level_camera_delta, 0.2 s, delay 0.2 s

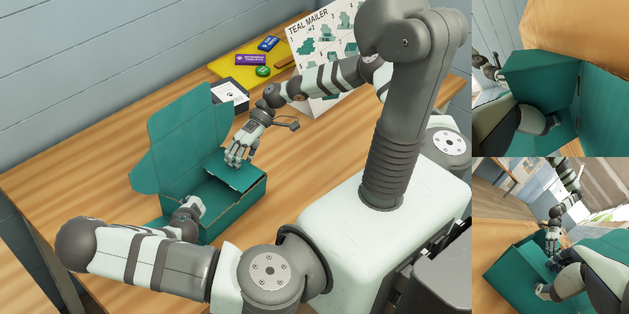R 17 925 917, -21 93 -28, -62 -35 -70, 34, tips 13 17 104, 17 63 105, 3 66 105, -10 71 102. L -138 970 783, -54 66 52, -69 0 -73, 0, tips 14 -35 104, 18 -45 105, 3 -42 106, -10 -42 101. Base. Camera 1010, 0 70 71, 100 0 0

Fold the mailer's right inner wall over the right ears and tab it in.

R500503499503500497517t500490500i500508500m501506500r500500500 L500502500501500502500t506466478i498524486m501512492r501503498 B500500500
